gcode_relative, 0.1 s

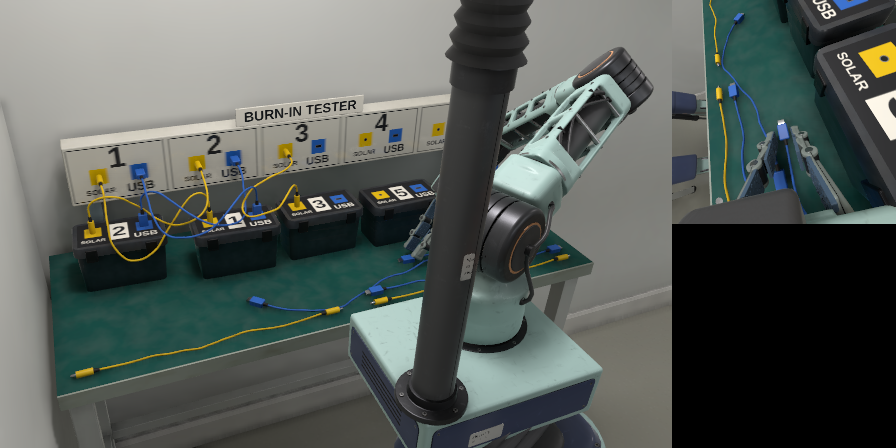R 464 -170 37, 3 53 -85, 100 -6 -1, 26. Camera -530 473 795, 78 -35 -52, -39 -92 4

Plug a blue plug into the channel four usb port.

G91 G1 X0.0 Y2.5 Z-4.0
